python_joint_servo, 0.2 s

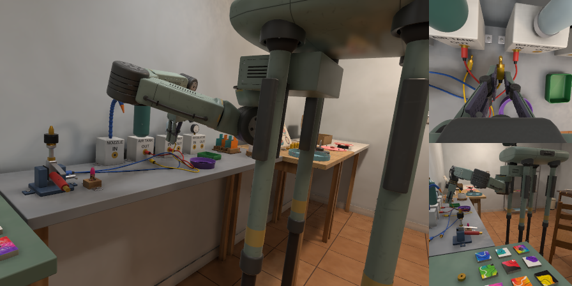R joints -54 102 75 126 88 85 101, 666 -92 106, 32 -7 -94, 7 -99 10, 14. Torso joints 617. Base. Camera -146 640 259, 61 -78 -14, -77 -63 9
arm.servo_j([-0.940, 1.783, 1.317, 2.204, 1.543, 1.486, 1.755])
arm.gripper.move(0.014)
torso.move(0.617)
base.move(0.000, 0.000, 0.000)

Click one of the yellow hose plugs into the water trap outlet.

arm.servo_j([-0.816, 1.752, 1.340, 2.139, 1.504, 1.451, 1.727])
arm.gripper.move(0.000)
